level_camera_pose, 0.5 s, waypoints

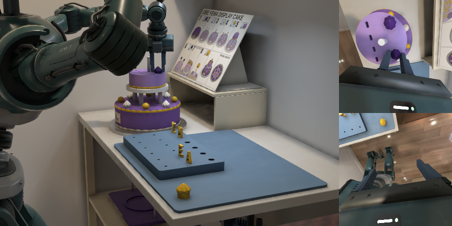R -102 182 1152, 0 100 0, 36 0 -93, 110. L -44 333 1892, 0 97 26, 100 1 -1, 26. Base. Camera 557, 0 26 97, 100 1 0
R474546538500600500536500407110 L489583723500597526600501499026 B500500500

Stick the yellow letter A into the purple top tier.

R475546538 L489584723500597525600501499041
